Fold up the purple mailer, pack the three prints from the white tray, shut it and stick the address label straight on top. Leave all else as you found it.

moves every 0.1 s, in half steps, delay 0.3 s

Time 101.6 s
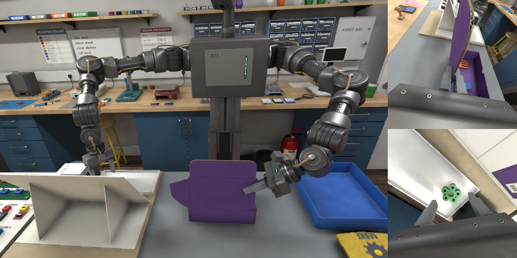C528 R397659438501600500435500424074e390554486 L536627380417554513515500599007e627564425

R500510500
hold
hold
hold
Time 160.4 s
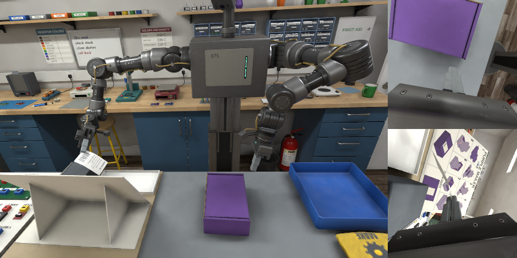C528 R385626441521518404553415496000e381558531 L553640419477597493507509599000e621541423

R615498469
R615496471501498506500
R615496471501498506500
R613496471501500506500
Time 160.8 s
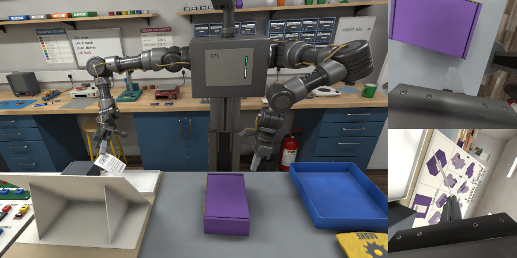C528 R407626435520519404556418495000e382560531 L553640419477597493507509599000e621541423

R615498471501500506500
R613498471501500506500
R613498469501500506500e530600480
R613498469501500506500e539606473
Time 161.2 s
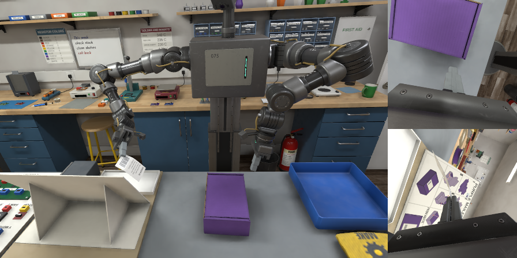C528 R430625429519521404560420495000e384572530 L553639419477597493507509599000e621541423

R613496471501500506500e550612467
R613498471501500506500
R613498471501500506500
R611496471499500506500
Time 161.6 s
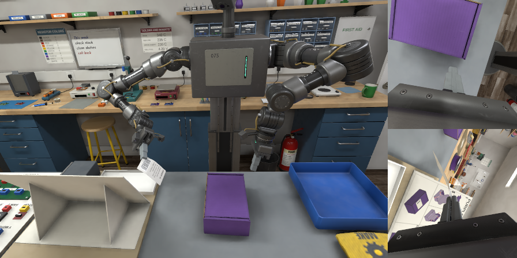C528 R453625423518522404563423494000e391594526 L553639419477597493507509599000e621541423

R613498471499500506500
R615498471501500506500
R613498471501500506500e637600456 L500498498
R615498471501500506500e650588458 L490496483502500502500
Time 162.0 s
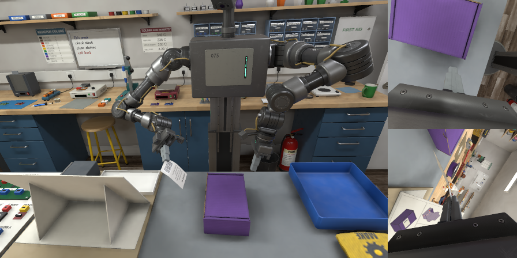C528 R475625417516522404566426494000e410619518 L553639419477597493507509599000e621541423

R613498471501500506500e656574463 L479492466505502505500
R613498471501500506500e661558468 L469488452505504509500
R607502472501500506500e648538472 L469486446506504511500
R582522479e599520485 L466484444506504511500
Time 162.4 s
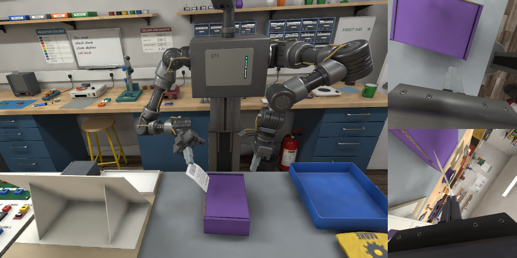C528 R498624411515524404569428493000e440637510 L551639416476597495507507599000e621541423

R551546487500502502500e542508500 L467486446506502511500
R520560495e501502510 L459492451505502509500
R504558499 L454502460505502507500
R496550501 L455514478
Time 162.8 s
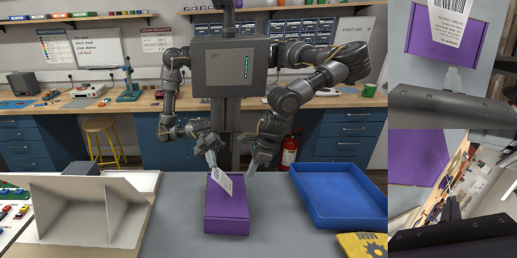C528 R515629406514525404571430492000e461643506 L545636405468595499509504599000e619542423

R500538500 L462520491500502502500
R502522502 L480516501
hold
hold
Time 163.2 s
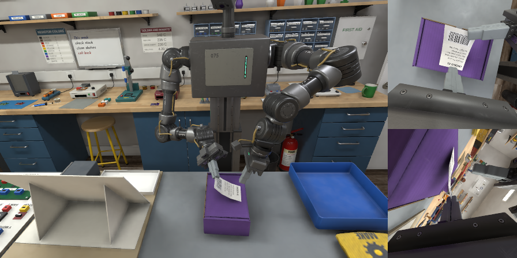C528 R516639406514524404571430492000e459642509 L536638399465594502511502599000e611545421

L500498500
hold
hold
hold
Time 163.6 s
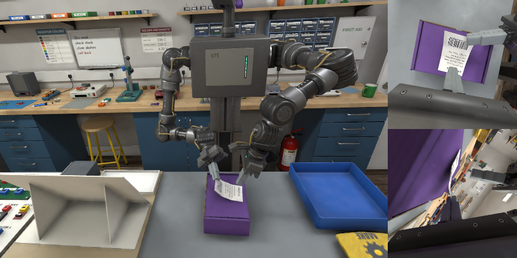C528 R516640406514525404571430492000e458642509 L535639400465594502511502599000e610546421

R500500498
hold
hold
hold
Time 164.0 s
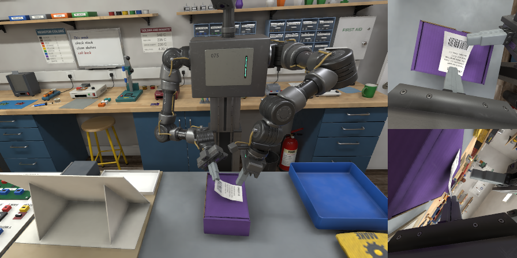C528 R516640406514525404571430492000e458642509 L535639399465594502511502599000e610546421

L494520501
L488538502
L486548502e478530499
L488544502e479526497
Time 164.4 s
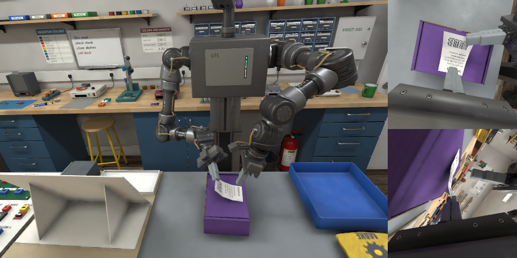C528 R516640406514525404571430492000e458642509 L535640399465594502511502599000e610547421

L494536501
L498528502
L502514500
hold
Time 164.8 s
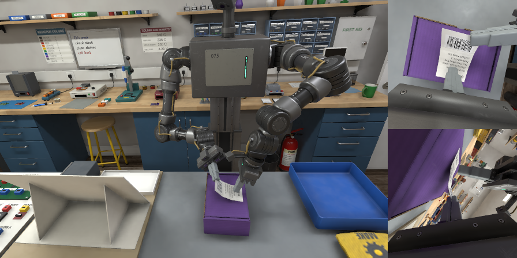C528 R516640406514525404571430492000e458643509 L532649400465594502511502599000e606553421

L502506500
hold
R496498501
R496498501500500500513
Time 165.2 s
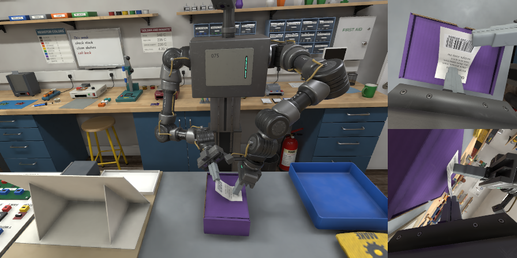C528 R516640406514525404571430492000e458643509 L532650400465594502511502599000e606554421

hold
hold
hold
R499498510
